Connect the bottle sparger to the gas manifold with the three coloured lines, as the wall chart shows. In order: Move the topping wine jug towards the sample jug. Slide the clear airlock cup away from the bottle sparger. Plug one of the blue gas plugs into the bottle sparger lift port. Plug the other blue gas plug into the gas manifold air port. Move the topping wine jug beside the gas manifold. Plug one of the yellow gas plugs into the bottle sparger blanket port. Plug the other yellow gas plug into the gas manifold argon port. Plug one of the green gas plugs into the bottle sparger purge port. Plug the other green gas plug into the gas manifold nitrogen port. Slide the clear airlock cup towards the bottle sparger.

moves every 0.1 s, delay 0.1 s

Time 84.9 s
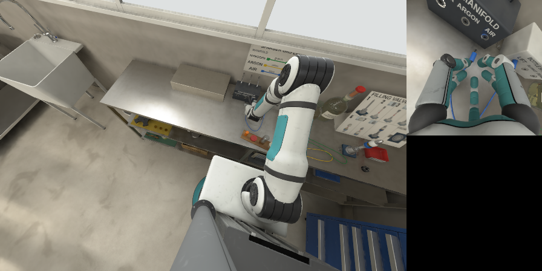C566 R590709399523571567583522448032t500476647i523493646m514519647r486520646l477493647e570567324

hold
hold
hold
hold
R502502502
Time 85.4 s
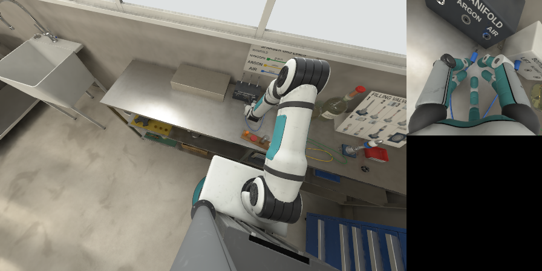C566 R590711400523570567583522448032t500476647i523493646m514519647r486520646l477493647e570570326

R504506505500499500500
R506511510
R507513513500498500500
R506514512
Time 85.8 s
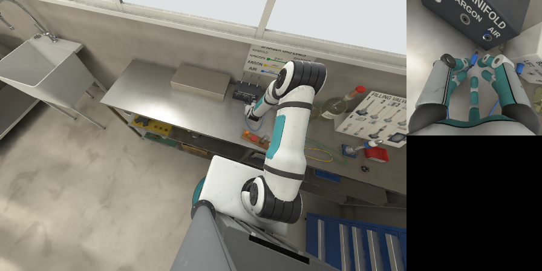C566 R591714404522571567583522449032t500476647i523493646m514519647r486520646l477493647e571573327

R505512510
R503508507
R502505503t500502500i499500500m499498500r501499500l502501500
R501502501t500505500i496501500m497495500r503496500l505502500
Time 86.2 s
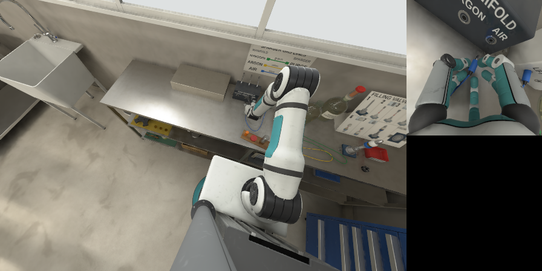C566 R593719408522571567584522450032t500476647i523493646m514519647r486520646l477493647e573579330

Ri492503500
R501501499t500505500i496502500m496495499r502496500l505502500
R501501500t500505500i495502500m496496500r502496500l505502500
Rt500505500i496501500m497497500r502496500
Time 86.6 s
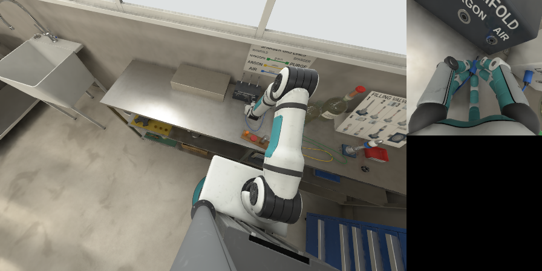C566 R593720408522571567584522450021t500482647i518495647m511514647r489515646l483494647e573581330

R500500499t500502499i497501499m498498499r501498499l503501499
R500500499t500504498i493502497m496494497r503494497l507503497
R501500499t500501500i499500500m500499500r501497500l501501500
Rt500500501
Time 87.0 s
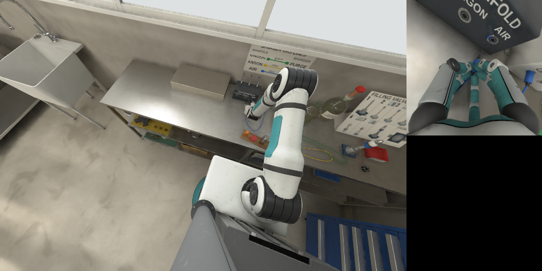C566 R593721408522571567584522450012t500486645i512496645m507510645r492513646l487494646e573581330

R501498499l499502500
R500494499r499497500
R500488499
R500480499l501503499
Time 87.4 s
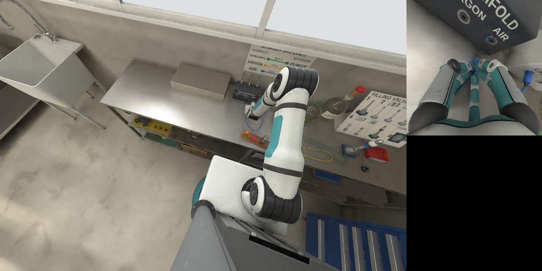C566 R593719408522571567584522450013t500486647i514496646m508511647r492513647l485494647e573581330

R501476499r499497499
R501478499r500496499l501504499
R501484499l502504499
R501491499
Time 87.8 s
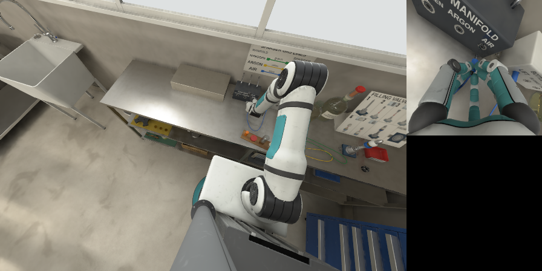C566 R593711408522571567584522450013t500486647i514496646m508511647r491513648l485494647e573573327

Rr500496498
Rl502504498
Rl502505498
Rr500495498
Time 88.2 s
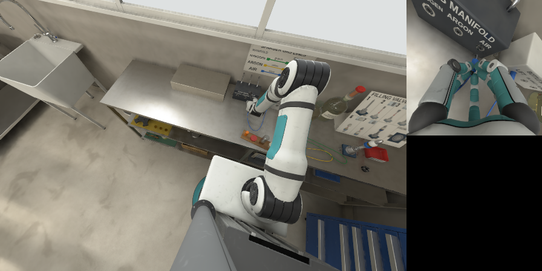C566 R593710408522571567584522450013t500486647i514496646m508511647r492513647l486494647e572572326

Rl502505498
R500498499501500500500r499495498
R498497499504502499500r499495497l503505498
R497497500507505498500
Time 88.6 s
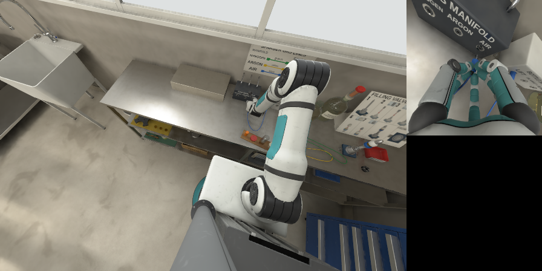C566 R593709408522570568584522450013t500486647i514496646m508511647r492513647l486495647e572572326

R497501501508507497500
R499505503508506497500r499494498l503506498
R500504502505504498500
hold
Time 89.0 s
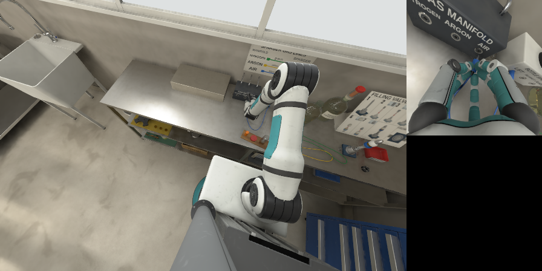C566 R592710410530561573580525446013t500486647i514496646m508511647r491513646l486495647e569575329

hold
Rr500493498
hold
R500499500
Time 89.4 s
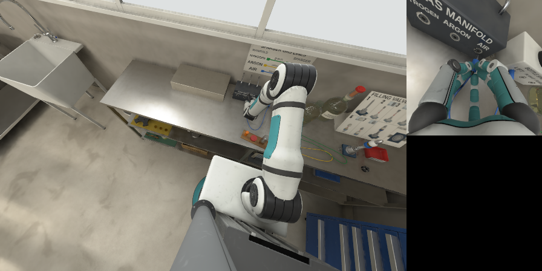C566 R592710410531561573580525445013t500486647i514496646m508511647r491513647l486495647e568576329

R501499503500498500500r499492498
R502499506499496500500
R502499506499496500500l503506497
R502499504500498500500
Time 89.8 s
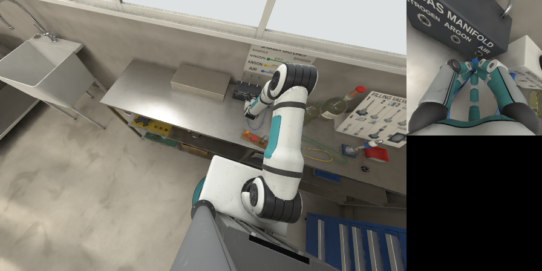C566 R593710412529561574582524448013t500486647i514496646m508511647r491512647l486495647e569577329

R502499502l504507497
R502499502r499492497
R502498502
R502498503
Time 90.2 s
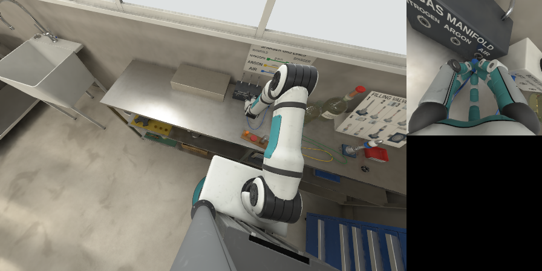C566 R593711413528562574582524449013t500486647i514496646m508511647r491512647l485495647e570577330

Rr500492496
Rl505507497
hold
hold
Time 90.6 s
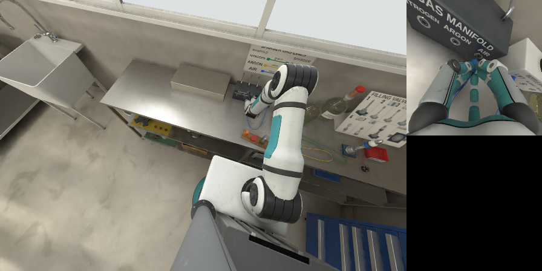C566 R593711413528562574582524449013t500486647i514496646m508511647r491513647l485495647e570577330

R501498499
R500498496r500491496
R502498495l506507497
R504498496r500490496
R504498498
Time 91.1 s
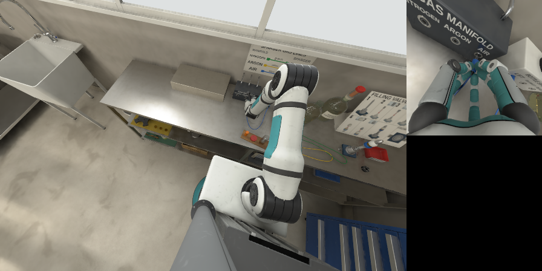C566 R593710412528561574582524449013t500486647i514496646m508511647r491513647l486495647e570577329

R503499501l505507496
R502499502
R502498503
R502498504
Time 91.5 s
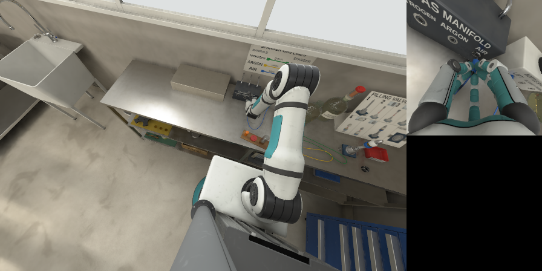C566 R594710413528562574582524449013t500486647i514496646m508511647r492512646l486495647e571577329

R502498504l505508496
hold
Rr500490496
hold
Rr500489496
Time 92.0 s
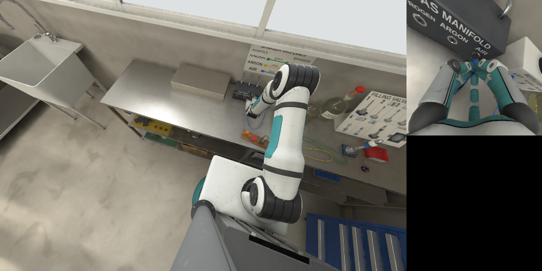C566 R594710413528562573582524449013t500486647i514496646m508511647r492512647l486495646e571577329

hold
R500498500
R499498497
R497499497
R495500499
R496500501
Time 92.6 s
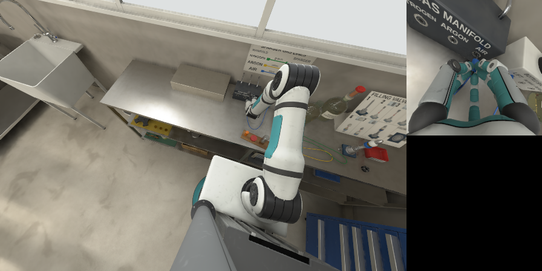C566 R594710412528561574582524449012t500486647i514496646m508511647r492512647l486495646e570577329

R500499502l505509496
R502499502r499489496
R502498502
R502498503l505510496
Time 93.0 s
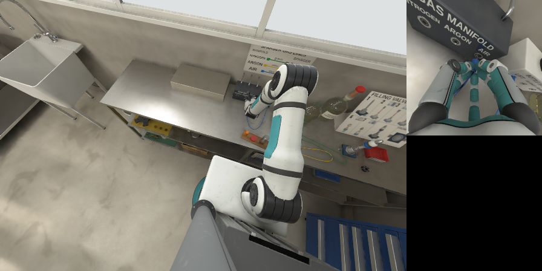C566 R593711413528562574582524449012t500486647i514496646m508511647r492512647l486495646e570577330

R502498504
R503498504r499489496
hold
hold
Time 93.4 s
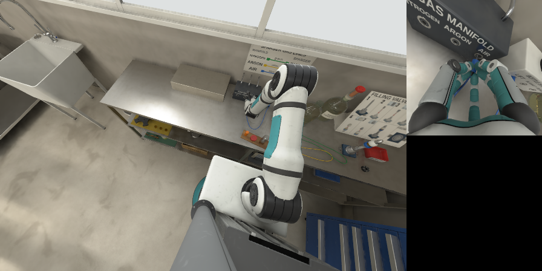C566 R593711414528562573582524449013t500486647i514496646m508511647r491512647l485495647e570577330

Rl506509496
Rl507509496
R501498503
R500498500
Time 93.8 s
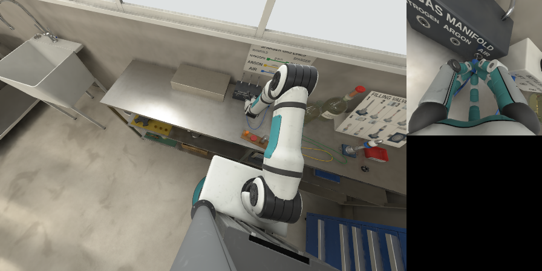C566 R593711414528562573582524449013t500486647i514496646m508511647r491513647l485496647e570577330

R500498496
R502498496r499487495
R504499496l507509496
R503499498l507509495
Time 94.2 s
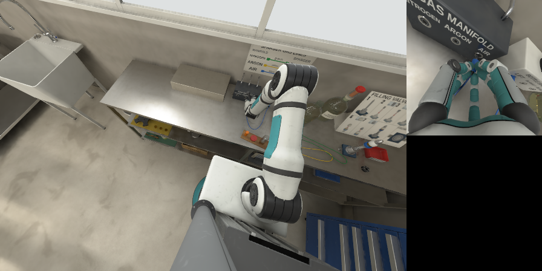C566 R593711413528561574582524449013t500486647i514496646m508511647r492512647l486495647e570577329

R502499501r499488494
R502499502
R502498503
R502498504
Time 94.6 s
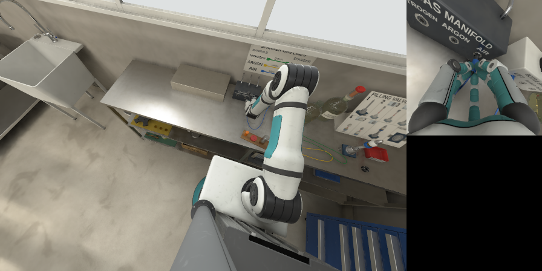C566 R594711413528562574582524449013t500486647i514496646m508511647r492512647l486495647e571577329

R502498505
Rr499487495
hold
hold
